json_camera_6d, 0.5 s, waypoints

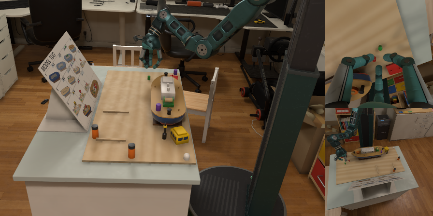R -59 -217 1588, -5 86 50, 84 -23 49, 27, tips 0 -22 152, 19 11 152, -19 11 152. Base. Camera 716, 6 -86 -51
{"arm": {"position": [-0.059, -0.217, 1.588], "rotation": [-0.538, -0.446, 0.715, 0.842, -0.232, 0.488], "gripper": 0.027, "thumb": [0.000, -0.022, 0.152], "index": [0.019, 0.011, 0.152], "middle": [-0.019, 0.011, 0.152]}, "base": [0.000, 0.000, 0.000]}

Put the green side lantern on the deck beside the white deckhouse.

{"arm": {"position": [-0.066, -0.202, 1.607], "rotation": [-0.540, -0.453, 0.709, 0.839, -0.233, 0.491], "gripper": 0.027, "thumb": [0.000, -0.022, 0.152], "index": [0.019, 0.011, 0.152], "middle": [-0.019, 0.011, 0.152]}, "base": [0.000, 0.000, 0.001]}
